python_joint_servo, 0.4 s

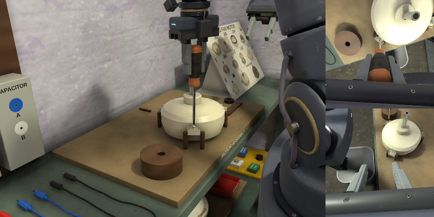R joints 72 9 37 97 15 90 -127, 330 -342 277, 1 70 -71, 100 0 1, 46. L joints -46 33 -7 94 -12 66 22, 386 -34 236, 0 0 -100, -41 -91 0, 29. Torso joints 542. Base. Camera 60 577 405, 53 -77 -37, -83 -56 -3
right.servo_j([1.252, 0.161, 0.638, 1.694, 0.255, 1.563, -2.217])
right.gripper.move(0.046)
left.servo_j([-0.812, 0.577, -0.128, 1.646, -0.215, 1.160, 0.384])
left.gripper.move(0.029)
torso.move(0.542)
base.move(0.000, 0.000, 0.000)

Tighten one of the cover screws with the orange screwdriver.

left.servo_j([-0.956, 0.591, -0.333, 1.652, -0.106, 1.142, 1.193])
left.gripper.move(0.000)
